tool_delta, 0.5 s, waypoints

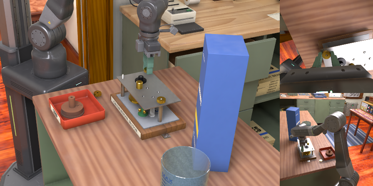R 52 727 1354, 0 100 0, 31 0 -95, 27. Base. Camera 850, 2 52 85, 100 -3 0

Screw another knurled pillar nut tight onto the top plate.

R500499501500500536510 B500500500
